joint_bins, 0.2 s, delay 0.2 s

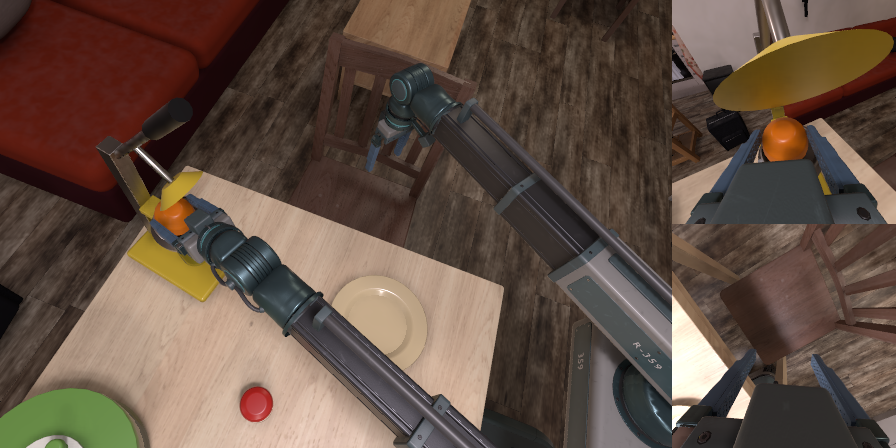R joints 34 120 160 0 -90 0, 614 -556 853, 0 0 -100, -56 -83 0, 80. L joints -21 153 176 1 -29 -2, 924 -175 977, 81 -33 -48, -38 -92 -1, 66. Torso joints 604. Camera 603 94 1648, 6 -48 -88, -93 -34 12

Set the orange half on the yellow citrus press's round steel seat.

128 128 128 128 128 128 255 127 129 129 122 125 134 178 128
